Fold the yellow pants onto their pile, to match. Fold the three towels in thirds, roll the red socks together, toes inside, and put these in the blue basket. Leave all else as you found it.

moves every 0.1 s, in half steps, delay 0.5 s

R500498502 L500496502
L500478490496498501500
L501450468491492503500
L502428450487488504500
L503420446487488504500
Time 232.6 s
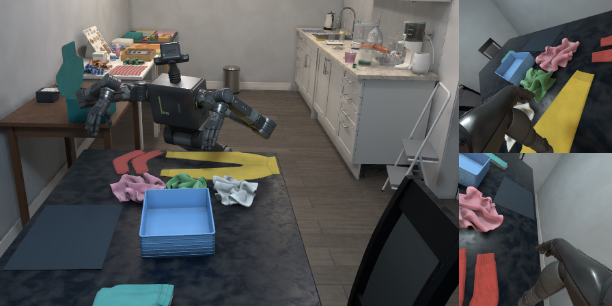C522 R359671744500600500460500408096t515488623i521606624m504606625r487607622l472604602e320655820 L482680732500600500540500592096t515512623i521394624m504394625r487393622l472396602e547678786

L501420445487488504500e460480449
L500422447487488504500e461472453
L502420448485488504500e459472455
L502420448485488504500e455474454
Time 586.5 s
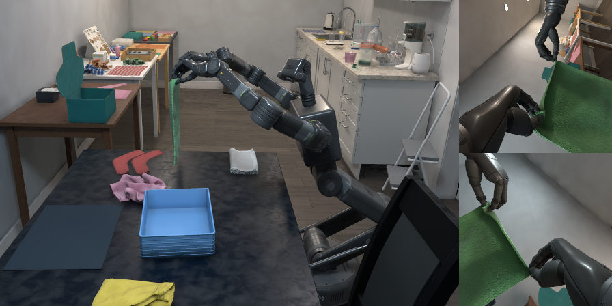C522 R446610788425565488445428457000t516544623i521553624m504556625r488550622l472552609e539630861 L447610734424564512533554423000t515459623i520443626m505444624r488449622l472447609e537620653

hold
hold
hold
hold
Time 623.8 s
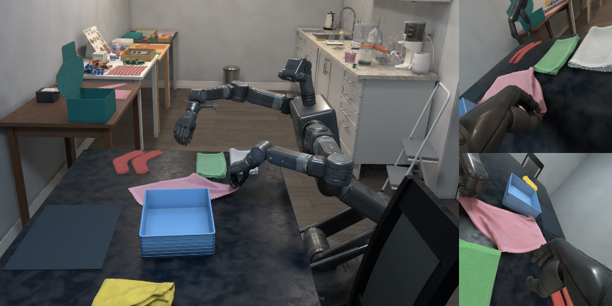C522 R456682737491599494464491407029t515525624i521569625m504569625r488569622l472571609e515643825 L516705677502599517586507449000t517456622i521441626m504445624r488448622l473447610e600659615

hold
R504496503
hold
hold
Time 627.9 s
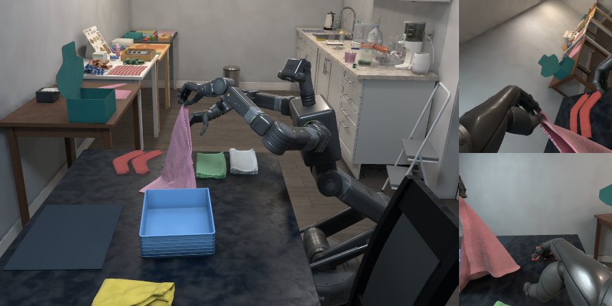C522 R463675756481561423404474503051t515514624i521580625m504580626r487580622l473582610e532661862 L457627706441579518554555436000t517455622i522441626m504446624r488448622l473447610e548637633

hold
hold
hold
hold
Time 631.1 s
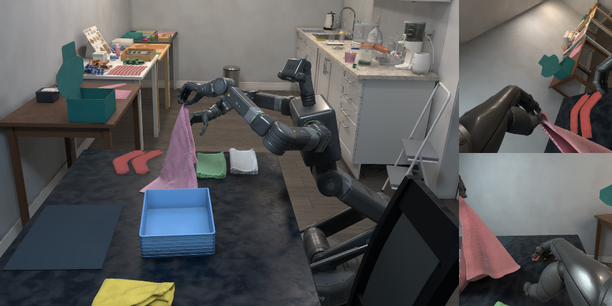C522 R463675756481561423404473502051t515514624i521580625m504580626r487580622l473582610e532661862 L457627706441579518554555436000t517455622i522441626m504446624r488448622l473447610e548637633

hold
R523504473494512497500
R543506446489524494500t500501500i500499500m500499500r500499500l500499500e472538463
R556508430483530493500e461544443
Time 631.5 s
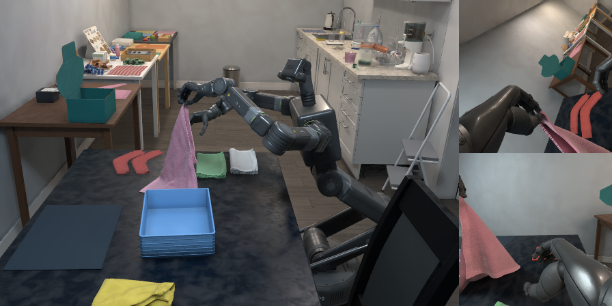C522 R463675756481561423404473502051t515514624i521580625m504580626r487580622l473582610e532661862 L457627706441579518554555436000t517455622i522441626m504446624r488448622l473447610e548637633

R554504432483530493500
R554506432483530493500t500501500i500499500r500499500
R552506431483530493500r500499500l500499500
R554506432483530493500t501505500i500497500m500498500e457532392
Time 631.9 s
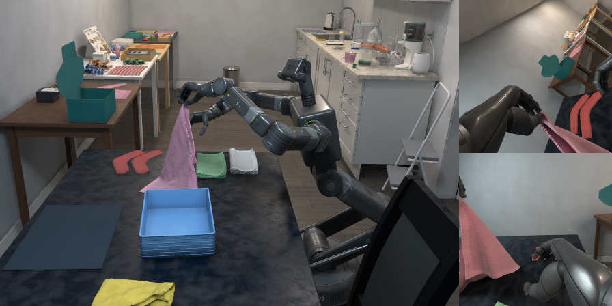C522 R464675754480561423404474505051t515514624i521580625m504580626r487580622l473582610e531662861 L457627706441579518554555436000t517455622i522441626m504446624r488448622l473447610e548637633

R552508431483532493500t500502500i500498500r500498500e462526382
R538510429487532496500t500504500i500498500l500499500e472524374
R525514423486532498500t500500501m500498500r500498500e481526365
R515518421488532500500t500503500i500498500l500498500e492524365
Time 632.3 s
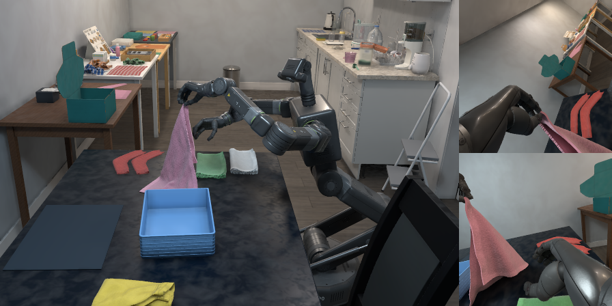C522 R474676741466553422406481527049t515514624i521579625m504579626r487579622l472581610e523670848 L457627706441579518554555436000t517455622i522441626m504446624r488448622l473447610e548637633

R513518421488534500500t500499500i500499500m500499500r500498500l500499500e502522363
R514514423488534500500t500501500i500499500m500499500l500498500e514518366
R512514425488532502500t500501500i500499500e525514372
R498514437489528502500t500501500e526510401
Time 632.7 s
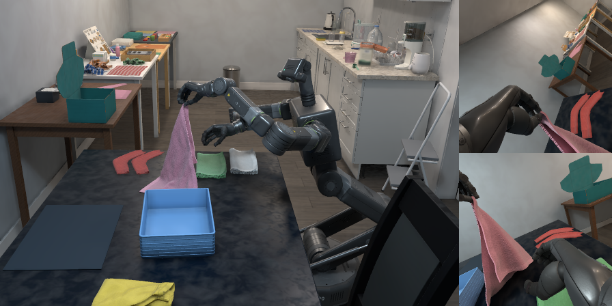C522 R483678726452546425413489549044t515517624i521577625m504577626r487578622l472580610e516677825 L457627706441579519554555436000t517455622i522441626m504446624r488448622l473447610e548637633

R479510452491520503500r500499500l500499500e522504429
R470510463494518501500m500499500e519502444
R469510467494516501500e518500450
R481504479
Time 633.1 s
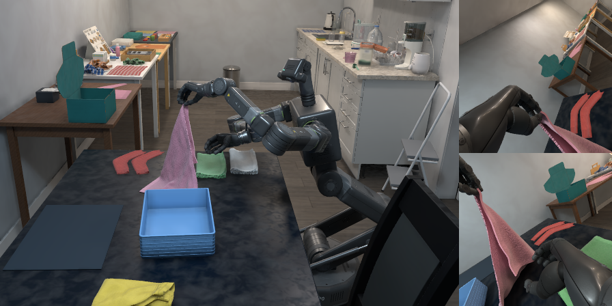C522 R485681710436540435427495568042t515518624i521575625m504576625r487576622l472579610e516681798 L457627706441579519554555436000t517455622i522441626m504446624r488448622l473447610e548637633

R493500493
hold
hold
hold
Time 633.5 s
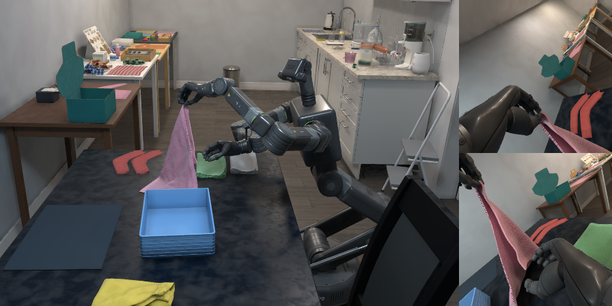C522 R481684699425535444440498580040t515520624i521574625m504575625r487575622l472577610e521682781 L457627706441579519554555436000t517455622i522441626m504446624r488448622l473447610e548637633

hold
hold
hold
hold
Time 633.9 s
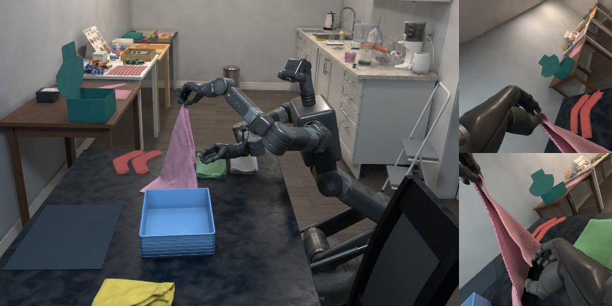C522 R479685696423534446443500582040t515520624i521574625m504574625r487575622l472577610e522682777 L457627706441579519554555436000t517455622i522441626m504446624r488448622l473447610e548637633

hold
hold
hold
R488496500t500501500i500498500m500498500r500498500
R472496499t500504500r500497500l500496500
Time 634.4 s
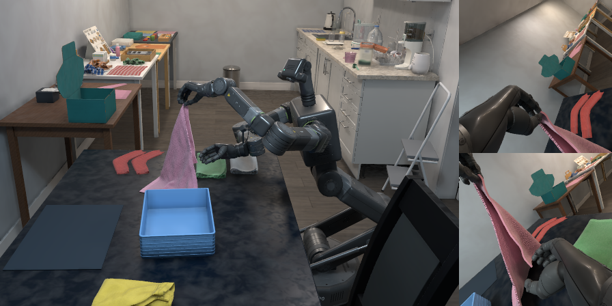C522 R479685697423534446443500582040t515520624i521574625m504574625r487575622l472577610e522682777 L457627706441579519554555436000t517455622i522441626m504446624r488448622l473447610e548637633

R464494500t500502500i500498500m500498500r500498500l500499500
R464494500t500504500i500498500r500496500l500495500
R467494503t500510498i500494499m500496499
R471496503498500500500t500504500i500495500m500495500r500496500
R473498504t500503500i500498500m500498500r500495500l500495500
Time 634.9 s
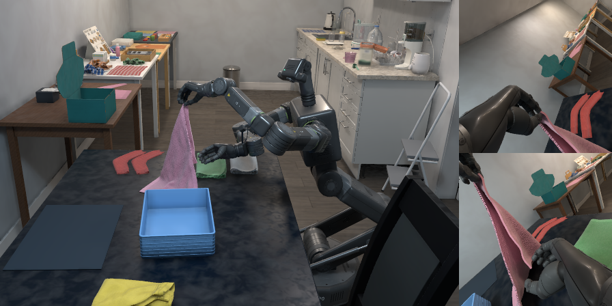C522 R477685696423534446443500582039t515520624i521574625m504573625r487574622l472577610e522682777 L457627706441579519554555436000t517455622i522441626m504446624r488448622l473447610e548637633

R475498502t501507498i500496499m500497499r500495500l500494500e498490498
R484498501500500500500t500499500i500499500m500499500r500498500l500497500
Rt500505499i500496500m500498500r500497500l500496500
R502498502t499496502i500501501m500500501r500502500l500502500
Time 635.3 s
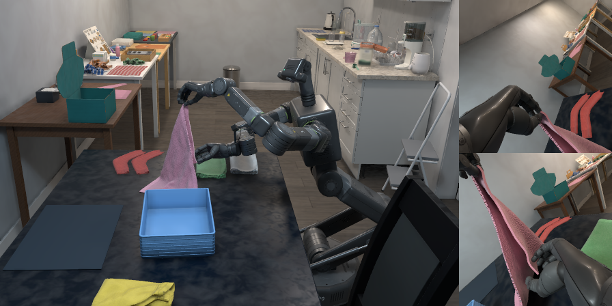C522 R469684696423534446443500582028t515527624i521569625m504570625r487570622l472572610e522681777 L457627706441579519554555436000t517455622i522441626m504446624r488448622l473447610e548637633

Rt500501500i500499500r500497500l500497500
Rt500498501i500499500m500498500r500501500l500501500
Rt500503499i500497499r500495500l500496500
Rt501509498i500494499m500497499
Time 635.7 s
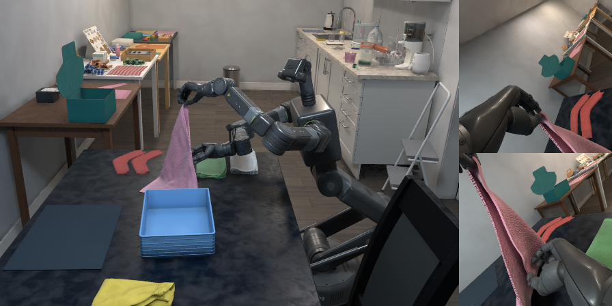C522 R465685696423534446443500582021t516530623i521566625m504567625r487565622l472567610e521680777 L457627706441579519554555436000t517455622i522441626m504446624r488448622l473447610e548637633

Rt500502500i500498500m500496500r500499500l501499500
Rt500504499i500499500m500499500r500498500l501498500
Rt501510497i500495499m500497499r500498500l500497500
Rt501516494i500492497m500496498r500497500
Rt499495502i500501501m500499501r500499500l500499500
Rt499491503i500504501m500501501r500498500l500498500
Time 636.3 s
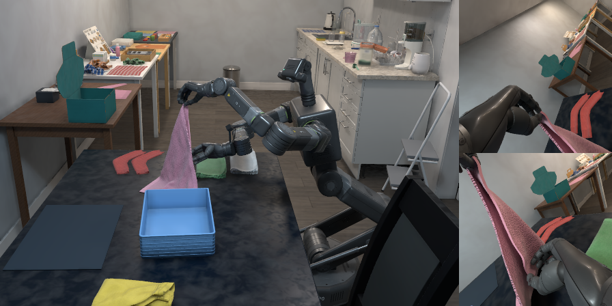C522 R465685696423534446443500582017t515532623i521563625m504565625r487562622l472564610e521680778 L457627706441579519554555436000t517455622i522441626m504446624r488448622l473447610e548637633

Rt500497502i500500501m500500501
Rt500497501i500502500m501500500r500500499l500500499
Rt500506498i500497499m500498499r500498500l500499500
Rt499497501i500501501m500498500r500502500l500502500
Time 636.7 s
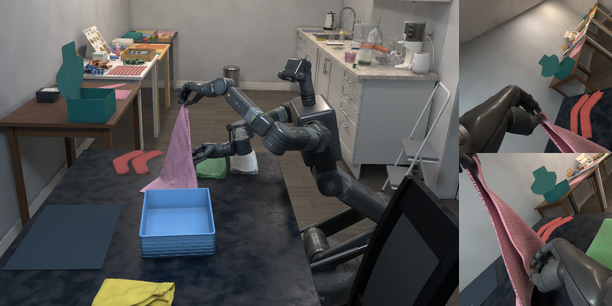C522 R465685696423534446443500582001t516543621i521557624m504561624r487559622l472561610e521680778 L457627706441579519554555436000t517455622i522441626m504446624r488448622l473447610e548637633

Rt500501500i500499500m500499500r500498500l500498500
Rt500496502i500502501r501500500l500499500
Rt500498501i499500500r500498500l500498500
Rt501506498i500496499m500498499r500498500l500498500
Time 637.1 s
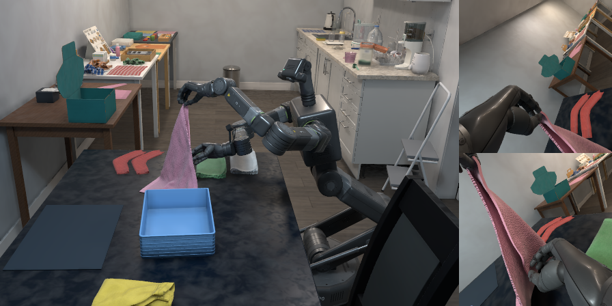C522 R465685696423534446443500582008t516537623i521559625m504561625r487558621l472560609e521680777 L457627706441579519554555436000t517455622i522441626m504446624r488448622l473447610e548637633

Rt500501500i500499500m500499500r499500500l500501500
Rt500502500m499500500r500499500l500499500
Rt500507498i500498499m500499500
Rt502517494i500492497m500496499r500498500
Rt502517493i500491497m501495498l501499500
hold
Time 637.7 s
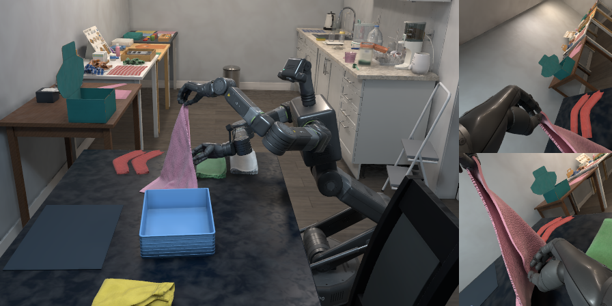C522 R465685696423534446443500582005t516538623i521558625m504559624r488556621l472558609e521680777 L457627706441579519554555436000t517455622i522441626m504446624r488448622l473447610e548637633

Rt499492504i500502502m500501502r500498500l500497500
Rt499494504i499499501m499499502r500495500l500495500
Rt499496504i499497501l500495500
Rt500502501i500495500m500495500r500495500l500494500
